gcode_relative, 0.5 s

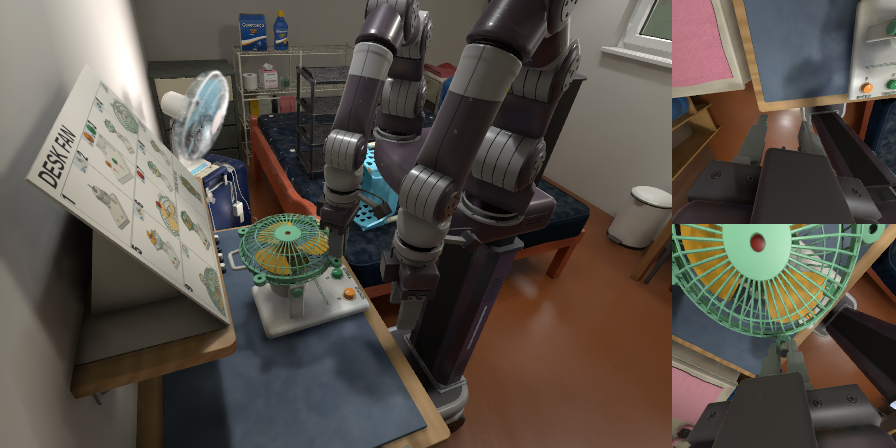R 345 95 251, 0 0 -100, -70 -72 0, 14. L 319 311 283, -1 0 -100, -31 -95 1, 45. Base. Camera 605 650 754, -34 -74 -58, -93 37 6

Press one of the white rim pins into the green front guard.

T1 G91 G1 X-0.7 Y-0.4 Z-12.4 A0.0 B0.0 C0.0 S0.0
T2 G91 G1 X-0.8 Y-0.4 Z0.4
